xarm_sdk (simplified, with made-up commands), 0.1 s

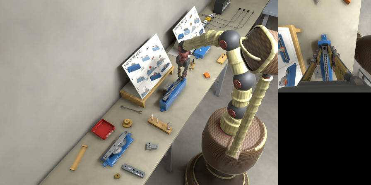R 493 -223 125, 1 -1 -100, -99 12 -1, 26. Base. Camera 13 1050 1472, 38 -54 -75, -86 -51 -7
arm.set_servo_cartesian([493.4, -223.3, 124.9, -179.6, -0.5, -97.1])
arm.set_gripper_position(164)
base.move(0.0, 0.0, 0.0)

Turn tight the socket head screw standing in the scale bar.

arm.set_servo_cartesian([490.6, -223.4, 123.2, -179.6, -0.5, -72.6])
arm.set_gripper_position(0)
base.move(0.0, 0.1, 0.0)
